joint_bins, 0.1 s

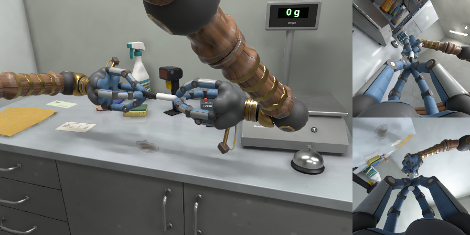R joints -19 69 126 46 -29 -114 -146, 776 13 177, 0 100 1, -19 -1 98, 11, tips 0 -15 178, 15 1 178, -2 16 177, -15 -1 178. L joints 33 42 -44 44 117 -91 83, 775 150 180, 3 -100 -2, 9 -2 100, 2, tips 0 9 176, 13 -1 178, 0 -13 178, -13 -1 177. Torso joints 529. Camera 82 -337 430, 82 44 -36, 46 -89 -3

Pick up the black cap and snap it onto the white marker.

127 129 128 130 127 128 130 0 128 128 128 128 128 128 128 128 128 128 128 128 128 128 128 128 128 128 128 7 128 128 128 127 128 128 128 128 128 129 128 128 128
